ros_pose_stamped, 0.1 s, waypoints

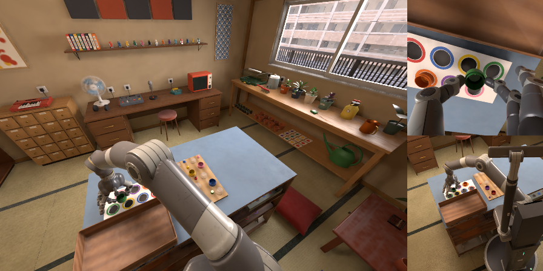R 557 473 97, -1 2 -100, -40 91 3, 42, tips 0 -34 176, 30 95 176, 0 31 178, -30 97 176. Base. Camera 24 136 854, 77 -20 -61, -25 -97 0
pose: {position: {x: 0.5570, y: 0.4728, z: 0.0965}, orientation: {x: 0.207, y: -0.978, z: -0.012, w: 0.004}}
gripper: {position: 0.0417}
thumb: {thumb_x: 0.0000, thumb_y: -0.0340, thumb_z: 0.1757}
index: {index_x: 0.0303, index_y: 0.0948, index_z: 0.1763}
middle: {middle_x: 0.0000, middle_y: 0.0310, middle_z: 0.1783}
ring: {ring_x: -0.0303, ring_y: 0.0972, ring_z: 0.1757}
base: {forward: 0.0000, left: 0.0000, turn_left: 0.000}

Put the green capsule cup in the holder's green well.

pose: {position: {x: 0.5344, y: 0.5273, z: 0.0825}, orientation: {x: 0.193, y: -0.981, z: -0.016, w: 0.002}}
gripper: {position: 0.0271}
thumb: {thumb_x: 0.0000, thumb_y: -0.0286, thumb_z: 0.1744}
index: {index_x: 0.0303, index_y: 0.0952, index_z: 0.1763}
middle: {middle_x: 0.0000, middle_y: 0.0214, middle_z: 0.1757}
ring: {ring_x: -0.0303, ring_y: 0.0976, ring_z: 0.1755}
base: {forward: 0.0001, left: 0.0000, turn_left: -0.001}
